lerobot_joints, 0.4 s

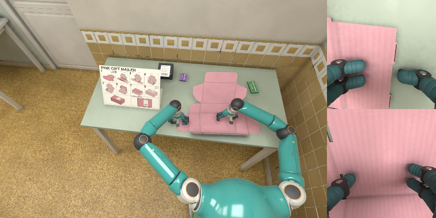R joints 114 44 -63 84 81 -95 -26, 595 -50 20, 12 3 -99, 1 100 3, 75, tips 0 -47 145, 12 46 147, -12 45 146. L joints 120 80 -89 94 108 -76 -52, 560 268 3, 0 -14 -99, 1 99 -14, 40, tips 0 29 129, 12 -28 131, -12 -28 131. Torso joints 314. Base. Camera -15 318 1174, 51 5 -86, 4 -100 -3
{"right_j1.pos": 113.5, "right_j2.pos": 43.5, "right_j3.pos": -63.4, "right_j4.pos": 83.6, "right_j5.pos": 81.4, "right_j6.pos": -94.8, "right_j7.pos": -25.5, "right_grip.pos": 60, "right_thumb_x.pos": 0.0, "right_thumb_y.pos": -46.8, "right_thumb_z.pos": 145.2, "right_index_x.pos": 11.5, "right_index_y.pos": 45.6, "right_index_z.pos": 146.7, "right_middle_x.pos": -11.5, "right_middle_y.pos": 45.1, "right_middle_z.pos": 146.3, "left_j1.pos": 120.5, "left_j2.pos": 79.7, "left_j3.pos": -89.3, "left_j4.pos": 94.1, "left_j5.pos": 107.8, "left_j6.pos": -75.9, "left_j7.pos": -52.4, "left_grip.pos": 32, "left_thumb_x.pos": 0.0, "left_thumb_y.pos": 28.9, "left_thumb_z.pos": 129.0, "left_index_x.pos": 11.5, "left_index_y.pos": -28.1, "left_index_z.pos": 130.6, "left_middle_x.pos": -11.5, "left_middle_y.pos": -28.4, "left_middle_z.pos": 130.8, "t1.pos": 313.7, "forward.pos": 0.0, "left.pos": 0.0, "turn_left.pos": 0.0}

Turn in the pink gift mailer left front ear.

{"right_j1.pos": 112.2, "right_j2.pos": 43.2, "right_j3.pos": -64.2, "right_j4.pos": 83.9, "right_j5.pos": 81.1, "right_j6.pos": -94.1, "right_j7.pos": -25.4, "right_grip.pos": 57, "right_thumb_x.pos": 0.0, "right_thumb_y.pos": -43.8, "right_thumb_z.pos": 146.2, "right_index_x.pos": 11.5, "right_index_y.pos": 44.8, "right_index_z.pos": 147.4, "right_middle_x.pos": -11.5, "right_middle_y.pos": 45.4, "right_middle_z.pos": 146.3, "left_j1.pos": 120.3, "left_j2.pos": 79.2, "left_j3.pos": -89.2, "left_j4.pos": 93.9, "left_j5.pos": 107.8, "left_j6.pos": -75.7, "left_j7.pos": -52.1, "left_grip.pos": 32, "left_thumb_x.pos": 0.0, "left_thumb_y.pos": 30.0, "left_thumb_z.pos": 130.3, "left_index_x.pos": 11.5, "left_index_y.pos": -27.8, "left_index_z.pos": 130.4, "left_middle_x.pos": -11.5, "left_middle_y.pos": -28.7, "left_middle_z.pos": 130.9, "t1.pos": 313.1, "forward.pos": 0.0, "left.pos": 0.0, "turn_left.pos": 0.0}
